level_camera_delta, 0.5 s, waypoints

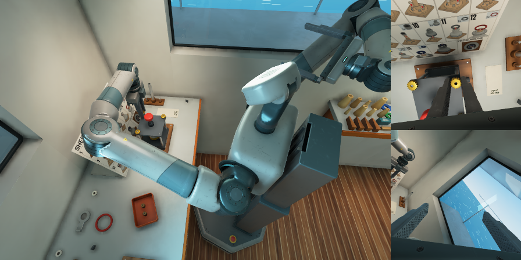R 345 377 608, -71 8 70, 48 -67 57, 128. L -283 773 649, 0 100 0, 8 0 100, 25. Base. Camera 1783, 0 82 57, 100 0 0

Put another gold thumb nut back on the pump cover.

R499500499498500500500 L500508500501515501475 B500500501
